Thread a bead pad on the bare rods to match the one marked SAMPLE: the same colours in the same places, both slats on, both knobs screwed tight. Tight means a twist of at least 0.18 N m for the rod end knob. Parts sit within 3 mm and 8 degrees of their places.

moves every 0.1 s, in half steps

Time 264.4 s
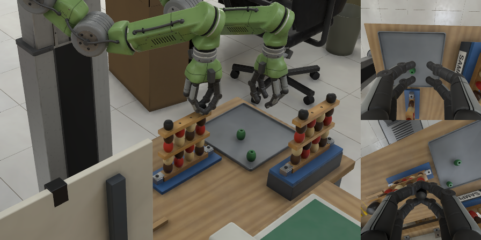C534 R518704572500600500596500530000t519496646i518505646m482505646r482495645e445660590 L567717604500600500568500427021t519519647i518481646m482481647r482519646e505668647

R496498501502622500500
R496496501500620500500
R496496501500620500500
R498498500500620500500
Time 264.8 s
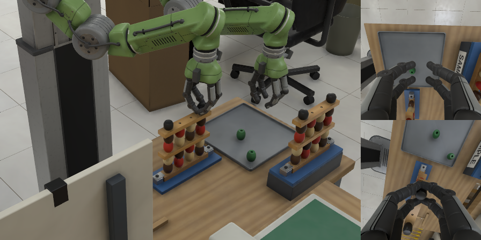C534 R518704572500600500583500444000t519496646i518505646m482505646r482495645e446662590 L567717604500600500568500427021t519519647i518481646m482481647r482519646e505668647

R496498501500610500500
R496496501500566500500
hold
R498498500500504498500t499522487i500470480m500470480r500528482
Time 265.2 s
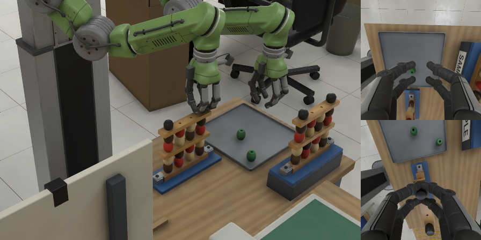C534 R518704572500600500554500416000t519496646i518505646m482504646r482495645e446663590 L567717604500600500568500427021t519519647i518481646m482481647r482519646e505668647

Rt499518490i500475485m500475485r500523486
hold
R498498500500498500500t500517491i500475486m500476486r500522487
Rt500510494i500484491m500485491r500514492
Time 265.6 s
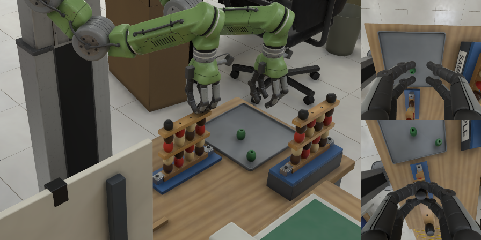C534 R518704572500600500554500416000t519495646i518505646m482505646r482495645e446663590 L567717604500600500568500427021t519519647i518481646m482481647r482519646e505668647

R496496501500498500500t500497499i500500498m500501498r500499499
R496496501500494500500t500489500i500511500m500511500r500489501
R498498500500484500500t500489501i500511501m500511501
R498498500500456500500t500492501i500511502m500510502r500491502
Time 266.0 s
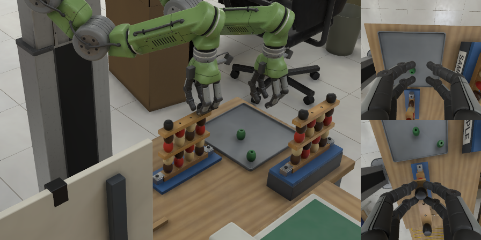C534 R518704572500600500562500421014t519485647i518514646m482514646r482486646e446663590 L567717604500600500568500427021t519519647i518481646m482481647r482519646e505668647

R496498499500424500500i500505501r500496501
R496498499500400500500m500502500
R496500501500386500500
R498498500500380500500
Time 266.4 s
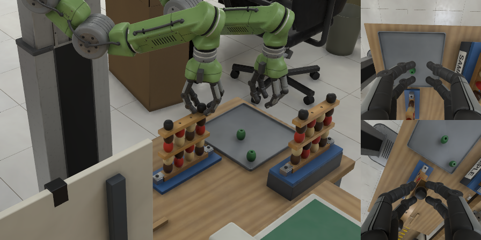C534 R518704572500600500599500486018t519483647i518517647m482517646r482483647e446662590 L567717604500600500568500427021t519519647i518481646m482481647r482519646e505668647

R496498501500380500500
R496498501500380500500e496484501
R498500500500380500500
R498498500500380500500
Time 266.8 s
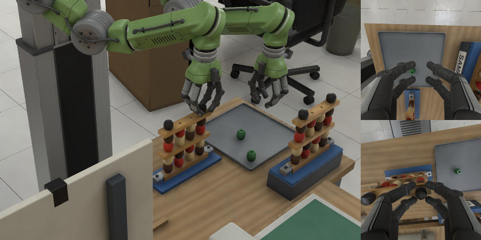C534 R518704572500600500573500568018t519483647i518517647m482517646r482483647e445659590 L567717604500600500568500427021t519519647i518481646m482481647r482519646e505668647

R496498501500380500500
R496498501500380500500
R498498500500380500500
R498500500500380500500
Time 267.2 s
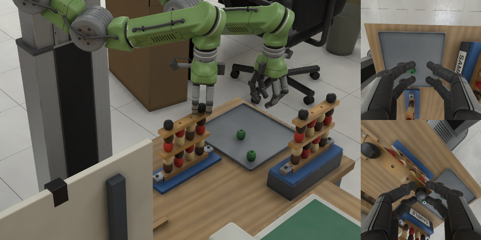C534 R518704572499600500493500600018t519483647i518517647m482517646r482483647e445657590 L567717604500600500568500427021t519519647i518481646m482481647r482519646e505668647

R496500501500380500500
R496498501500380498500
R496498501500380500500
R498498498500380500500
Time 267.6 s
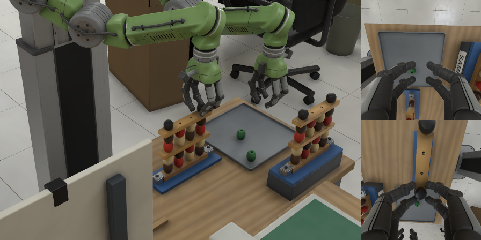C534 R518704572500600500418500557018t519483647i518517647m482517646r482483647e444654590 L567717604500600500568500427021t519519647i518481646m482481647r482519646e505668647

R498498500500380500500
R496498501500380500500
R496498501500380500500
R496498501500380500500e498478498
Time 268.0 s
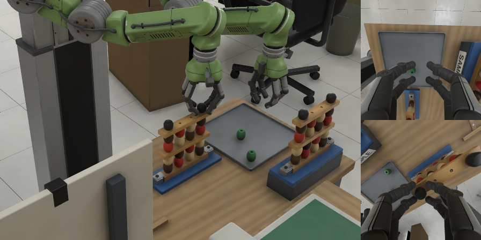C534 R518704572499600500404499472018t519483647i518517647m482517646r482483647e444651591 L567717604500600500568500427021t519519647i518481646m482481647r482519646e505668647

R498498500500380498500
R498498500500380500500
R498498500500380500500
R498498498502380500500
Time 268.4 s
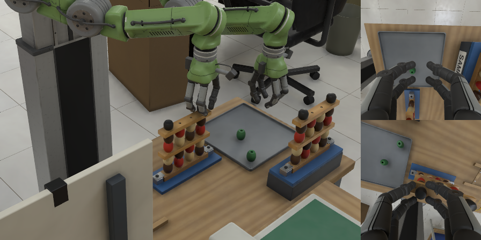C534 R518704572500600500462500407018t519483647i518517647m482517646r482483647e443647591 L567717604500600500568500427021t519519647i518481646m482481647r482519646e505668647

R496500499502380500500
R496500501500380500500
R496498501500392500500
R498496500500434500500
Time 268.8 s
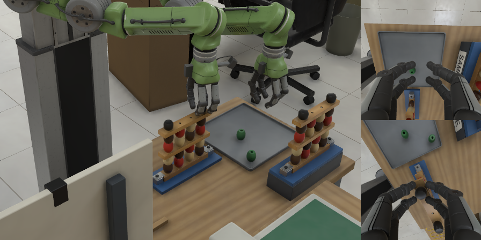C534 R518704572500600500541500409018t519483647i518517647m482517646r482483647e443643591 L567717604500600500568500427021t519519647i518481646m482481647r482519646e505668647

R498498500
hold
hold
Rt500504500i500496500m500497501r500504500
Rt500506500i500494500m500496501r500506500
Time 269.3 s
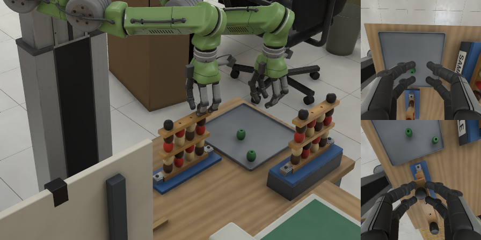C534 R518704572499600500545500410015t519485647i518516647m482516647r482485647e443643591 L567717604500600500568500427021t519519647i518481646m482481647r482519646e505668647

R496498499500500498500i500494500m500495500
Rt500506500i500494500m500494500r500506500
Rt500505500i500494500m500494500r500506500
R498500500500502500500t500506500i500494500m500494500r500506500
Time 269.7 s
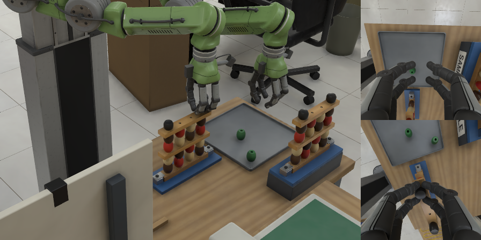C534 R518704572500600500545500410001t519492647i518509647m482509647r482492647e443643591 L567717604500600500568500427021t519519647i518481646m482481647r482519646e505668647

Ri500495499m500494499r500505499
R498498500500506500500t500509496i500487494m500488494r500513494
R496498501500516500500t500514493i500480490m500481490r500520490
R498498500500544500500
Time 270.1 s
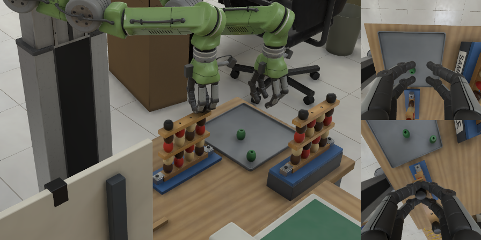C534 R518704572500600500535500406000t519495647i518506647m482506646r482495646e443643591 L567717604500600500568500427021t519519647i518481646m482481647r482519646e505668647

R498498500500576500500t500515492i500478488m500479489r500522488
R498498500500600498500t499517491i500475486m500476487r500524486
R498498500500614498500t499520489i500472483m500473484r500528483
R498496500500620500500t500522487i500469480m500470481r500530480
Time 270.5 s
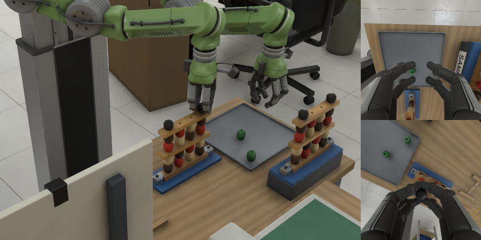C534 R518704572500600500462500408000t519495646i518505646m482506646r482496646e443647591 L567716604500600500568500427021t519519647i518481646m482481647r482519646e505668647

R498496500500620500500t500524485i500466477m500467478r500533477
R498498500500620498500t500525485i500465476m500466477r500534476
R498496500500620498500
R498496500500622500500t499524485
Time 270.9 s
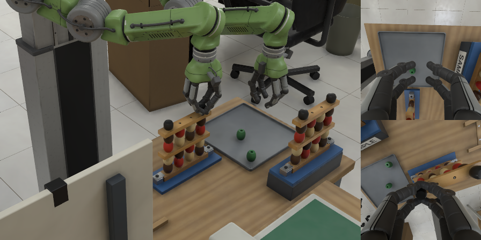C534 R518704572500600500404500472000t519496646i518505646m482506646r482496646e443650591 L567717604500600500568500427021t519519647i518481646m482481647r482519646e505668647

R498498500500620500500
R498496498500620500500
R498496500500620500500
R498498500500622500500
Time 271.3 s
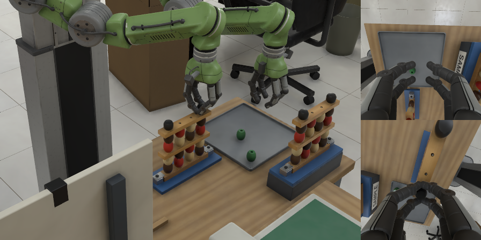C534 R518704572500600500418500558000t519496646i518505646m482506646r482496646e444654590 L567717604500600500568500427021t519519647i518481646m482481647r482519646e505668647

R498496500500620500500
R496496499500620500500
R496498501500620498500
R496498501500620498500
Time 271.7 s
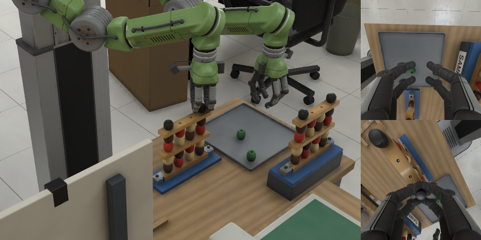C534 R518704572500600499494501600000t519496646i518505646m482506646r482496646e444657590 L567717604500600500568500427021t519519647i518481646m482481647r482519646e505668647

R496496501502620500500
R498496500502620500500
R498496500500622500500
R496496501500620500500
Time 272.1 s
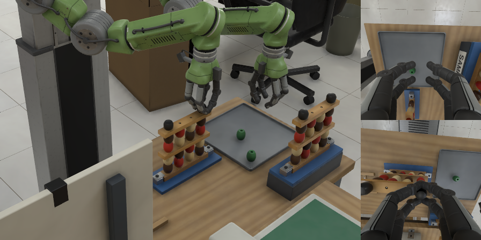C534 R518704572500600500574500568000t519496646i518505646m482506646r482496646e445659590 L567717604500600500568500427021t519519647i518481646m482481647r482519646e505668647

R498498500500620500500
R498496500500622500500
R496496501500620500500
R498496500500620498500
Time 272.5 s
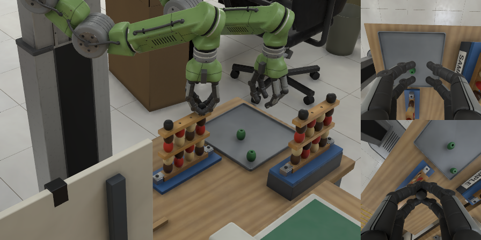C534 R518704572500600500599500485000t519496646i518505646m482506646r482496646e446661590 L567717604500600500568500427021t519519647i518481646m482481647r482519646e505668647

R498496500500620498500
R496496501500620500500
R498496500500608500500
R498496500500566498500
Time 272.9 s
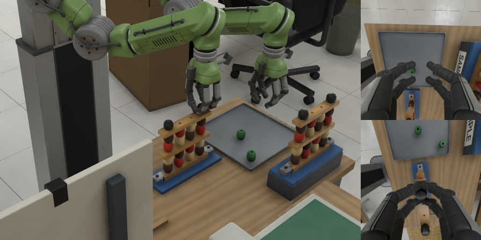C534 R518704572500600500557500418000t519496646i518505646m482506646r482496646e446663590 L567717604500600500568500427021t519519647i518481646m482481647r482519646e505668647

R498496500500524498500
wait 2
Ri500466476r500533477
Rt500515491i500477485m500477486r500522486
R498496500500498500500t500499497i500497496m500497496r500502496
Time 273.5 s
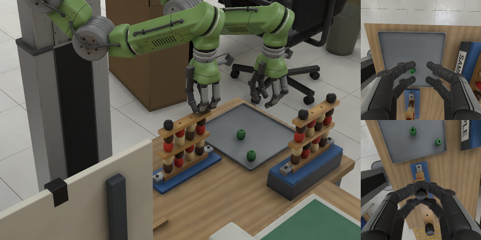C534 R518704572500600500554500416000t519495646i518505646m482506646r482496646e446663590 L567717604500600500568500427021t519519647i518481646m482481647r482519646e505668647

R498496500500494500500t500489500i500511500m500510500r500488500
R498496500500484500500t500489501i500512501m500511501r500488501
R496498501500454500500t500491502m500510502r500489502
R494500501500424500500m500505501
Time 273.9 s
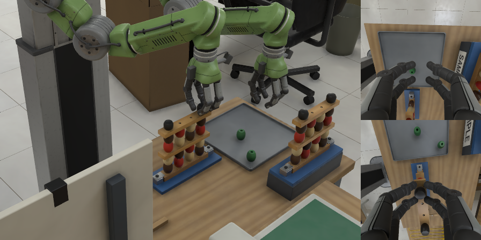C534 R518704572500600500567500426015t519484647i518515646m482515646r482485646e446663590 L567717604500600500568500427021t519519647i518481646m482481647r482519646e505668647

R496498501500400500500r500498500
R496500501500386500500
R496500501500380500500
R496500499500382500500e498482498
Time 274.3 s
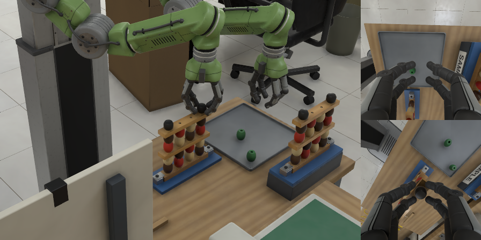C534 R518704572500600500600500497018t519483647i518517647m482517646r482483646e446662590 L567717604500600500568500427021t519519647i518481646m482481647r482519646e505668647

R498498500500380500500
R496498501500380500500
R496498501500380500500
R498498500500380500500
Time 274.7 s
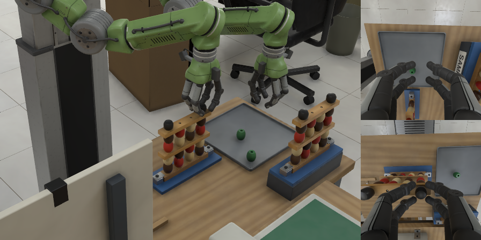C534 R518704572500600500565500576018t519483647i518517647m482517646r482483646e445658590 L567717604500600500568500427021t519519647i518481646m482481647r482519646e505668647

R498498500500380500500
R498498500500380500500
R496500501500380500500
R496498501500380498500
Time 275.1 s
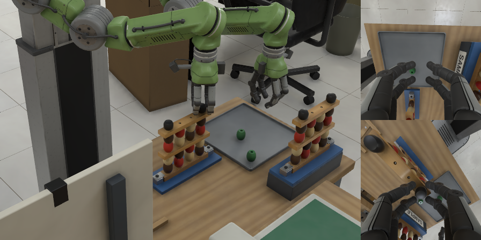C534 R518704572500600500481499598018t519483647i518517647m482517646r482483646e445656590 L567717604500600500568500427021t519519647i518481646m482481647r482519646e505668647

R496498501500382498500
R498498498498380498500
R498498498498380500500
R496500501500380500500
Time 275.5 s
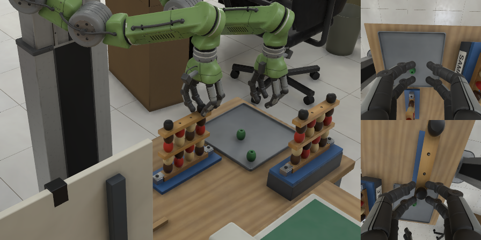C534 R518704572500600500412500548018t519483647i518517647m482517646r482483646e444653590 L567717604500600500568500427021t519519647i518481646m482481647r482519646e505668647

R496498501500380500500
R496498501500380500500
R498498500500380500500
R498498500500380498500
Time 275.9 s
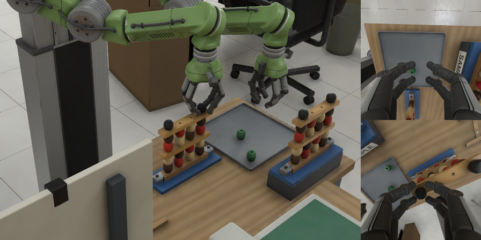C534 R518704572500600500408500461018t519483647i518517647m482517646r482483646e444650590 L567717604500600500568500427021t519519647i518481646m482481647r482519646e505668647

R498498500500380498500
R496498501500380500500
R498498500500380500500e502476500
R498500500500380500500
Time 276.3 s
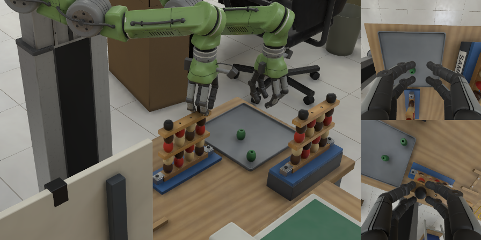C534 R518704572500600500473500404018t519483647i518517647m482517646r482483646e443646591 L567717604500600500568500427021t519519647i518481646m482481647r482519646e505668647

R496500501500380500500
R496498501500392500500
R496498501500434500500
hold
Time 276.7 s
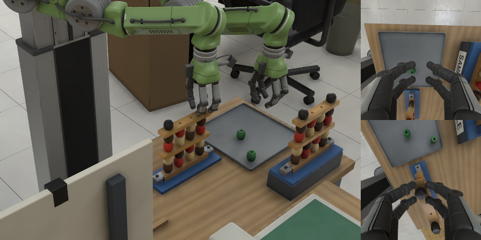C534 R518704572500600500543500410018t519483647i518517647m482517646r482483646e443643591 L567717604500600500568500427021t519519647i518481646m482481647r482519646e505668647

R498498500
hold
Rt500504500i500497500m500497500r500503500
Rt500506500i500495500m500495500r500505500
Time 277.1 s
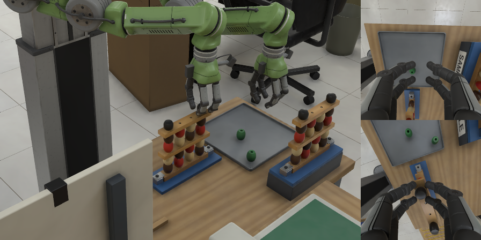C534 R518704572500600500544500410015t519485647i518516647m482516646r482484647e443643591 L567717604500600500568500427021t519519647i518481646m482481647r482519646e505668647

R498498498500500498500t500506500i500495500
Rt500506500i500495500m500495500r500505500
Rt500506500i500495500m500495500r500505500
R496500501t500506500i500495500m500495500r500505500
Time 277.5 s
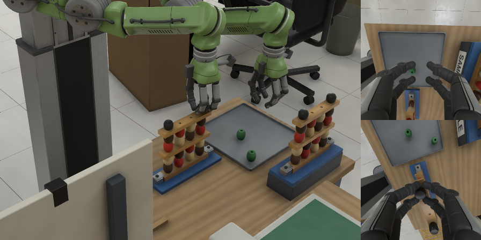C534 R518704572500600500544500410001t519493647i518510647m482510647r482490647e443643591 L567717604500600500568500427021t519519647i518481646m482481647r482519646e505668647

R496500501500502500500i500495500m500495500r500505500
R496498501500506500500i500495500m500495500r500505500
R498498500500516500500t500508496i500491496m500491496r500509496
R498500500500544500500t500516491i500478488m500479489r500521489
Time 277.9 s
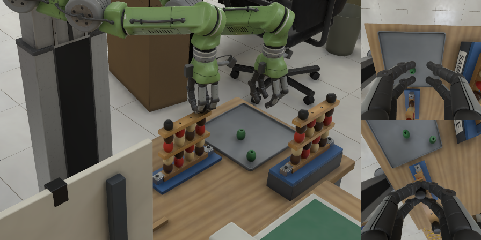C534 R518704572500600500535500406000t519495647i518507647m482506646r482493647e443643591 L567717604500600500568500427021t519519647i518481646m482481647r482519646e505668647

R498500500500576500500t500523486i500469480m500470481r500530481
R498498500500600500500t499524486i500468479m500469480r500531480
R498498500500614500500t499525484i500465476m500467477r500533477
R498496500500618498500
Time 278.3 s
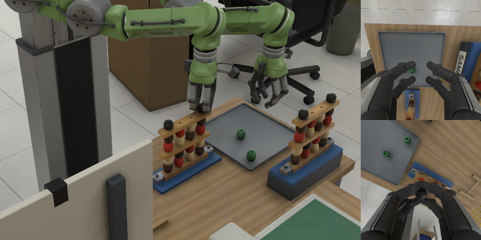C534 R518704572500600500462500408000t519496646i518506646m482505646r482495646e443646591 L567717604500600500568500427021t519519647i518481646m482481647r482519646e505668647

R498496500500620498500
R498496500500620500500
R498496498500622500500
R498498498500622500500
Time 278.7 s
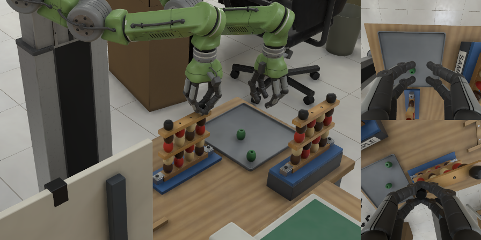C534 R518704572500600500404500472000t519496646i518506646m482505646r482495646e444650591 L567717604500600500568500427021t519519647i518481646m482481647r482519646e505668647

R498496500500620500500
R498496500500620500500
R498498500500620498500
R498496498500620498500
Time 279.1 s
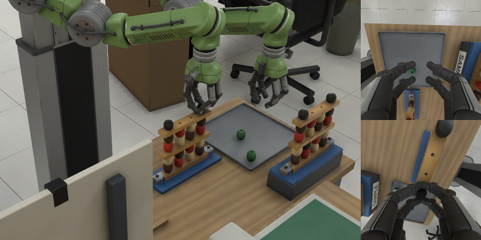C534 R518704572500600500418500557000t519496646i518506646m482505646r482495646e444653590 L567717604500600500568500427021t519519647i518481646m482481647r482519646e505668647

R498496498500622500500
R498498500500620500500
R498498500500620500500
R498496498502620500500
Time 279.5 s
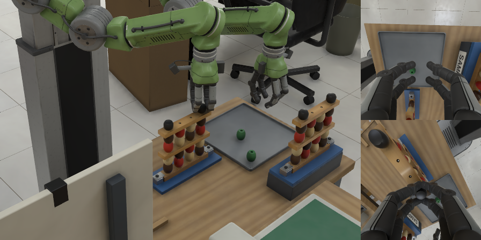C534 R518704572500600500493500600000t519496646i518506646m482505646r482495646e444657590 L567717604500600500568500427021t519519647i518481646m482481647r482519646e505668647

R498496498502620500500
R498498500500620500500
R498496500500620500500
R498496500500620500500
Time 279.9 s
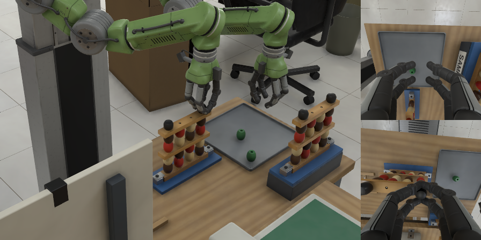C534 R518704572500600500574500568000t519496646i518506646m482505646r482495646e445659590 L567717604500600500568500427021t519519647i518481646m482481647r482519646e505668647

R498498498500620500500
R498496498500620500500
R498496498500622500500
R498496498500622498500
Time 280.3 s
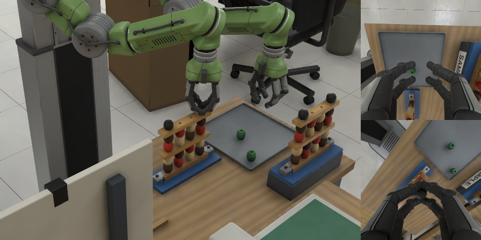C534 R518704572500600500599500485000t519496646i518506646m482505646r482495646e446661590 L567717604500600500568500427021t519519647i518481646m482481647r482519646e505668647

R498496500500620498500
R498496500500620500500
R498498498500608500500
R498498500500566498500
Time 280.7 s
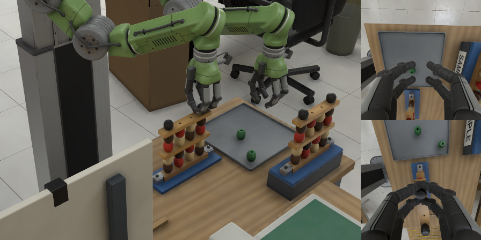C534 R518704572500600500557500418000t519496646i518506646m482505646r482495646e446663590 L567717604500600500568500427021t519519647i518481646m482481647r482519646e505668647

hold
hold
hold
R498496498t500521487i500470480m500472481r500528481
Rt500507494i500486491m500488492r500512492
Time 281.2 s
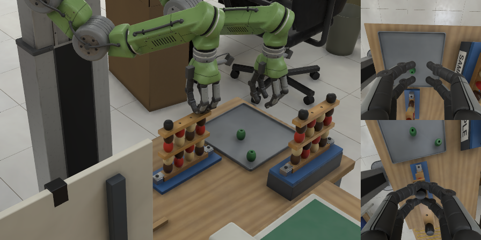C534 R518704572500600500554500416000t519496646i518506646m482505646r482495646e446663590 L567717604500600500568500427021t519519647i518481646m482481647r482519646e505668647

R498496500500496500500t500492499i500505499m500506499r500494499
R498496500500492500500t499488501i500511501m500512501r500489501
R496496501502482500500
R494500501502468500500t500494501i500508501r500491502
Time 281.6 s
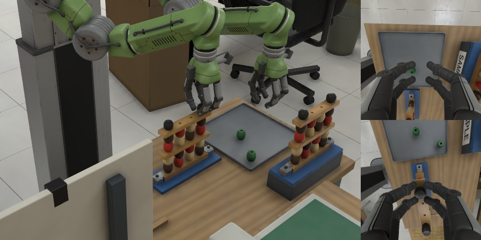C534 R518704572500600500562500421014t518484647i518515646m482515646r482485646e446663590 L567717604500600500568500427021t519519647i518481646m482481647r482519646e505668647

R496500501500440500500t500498500
R496500501498408500500r500499500
R496500501500388500500
R496500501500380500500
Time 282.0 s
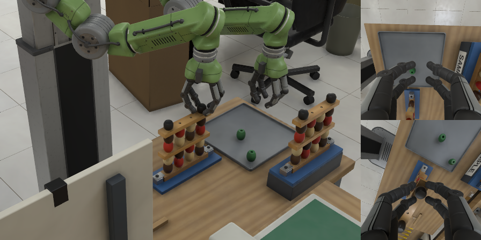C534 R518704572500600500598500479018t518483647i518517646m482516646r482483647e446662590 L567717604500600500568500427021t519519647i518481646m482481647r482519646e505668647

R498498500500380500500e500482500
R498498500500380500500
R496498501500380500500
R496498501500380500500
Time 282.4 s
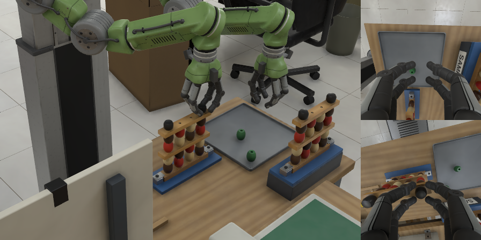C534 R518704572500600500578500563018t518483647i518517646m482516646r482483646e445659590 L567717604500600500568500427021t519519647i518481646m482481647r482519646e505668647

R498498500500380498500
R498500500500378498500
R496498499498380500500
R496498501498380500500
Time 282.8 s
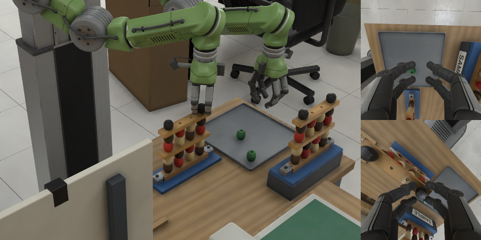C534 R518704572500600500499500600018t518483647i518517646m482516646r482483646e445657590 L567717604500600500568500427021t519519647i518481646m482481647r482519646e505668647

R496498501500380500500
R498498500500380500500
R498498500500380500500
R498498500500380500500
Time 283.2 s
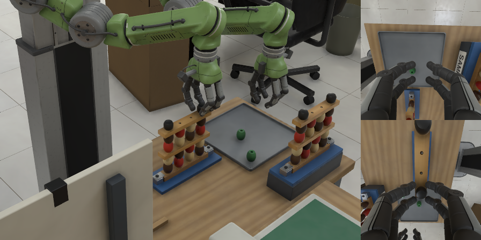C534 R518704572500600500421500562018t518483647i518517646m482516646r482483646e444654590 L567717604500600500568500427021t519519647i518481646m482481647r482519646e505668647

R496500501500380498500
R496500501500380498500
R496498499500410500500
R496498501500460500500
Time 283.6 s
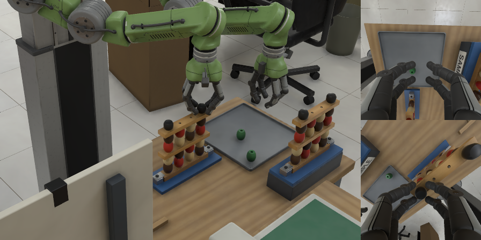C534 R518704572500600500400500494018t518483647i518517646m482516646r482483646e444651590 L567717604500600500568500427021t519519647i518481646m482481647r482519646e505668647

R498498500
hold
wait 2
Rt500503500i500497500m500497500r500503500
Rt500505500i500496500m500496500r500505500
